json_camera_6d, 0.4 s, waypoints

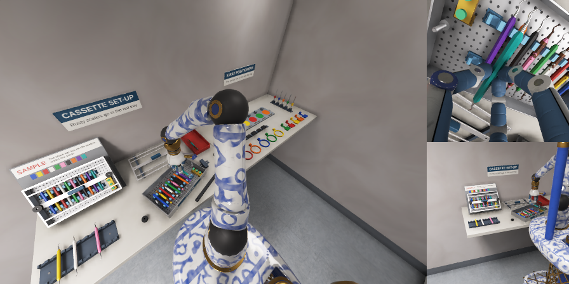R -181 148 764, -1 71 70, -56 58 -59, 6, tips 0 -17 147, 6 5 147, -7 5 147. Base. Camera 734, 0 -71 -71
{"arm": {"position": [-0.181, 0.148, 0.764], "rotation": [0.827, 0.401, -0.394, -0.562, 0.580, -0.590], "gripper": 0.006, "thumb": [0.000, -0.017, 0.147], "index": [0.006, 0.005, 0.147], "middle": [-0.007, 0.005, 0.147]}, "base": [0.000, 0.000, 0.000]}

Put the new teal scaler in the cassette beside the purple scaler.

{"arm": {"position": [-0.164, 0.154, 0.793], "rotation": [0.835, 0.390, -0.388, -0.550, 0.586, -0.595], "gripper": 0.000, "thumb": [0.000, -0.009, 0.144], "index": [-0.001, 0.000, 0.142], "middle": [-0.001, 0.001, 0.143]}, "base": [0.000, 0.000, 0.000]}
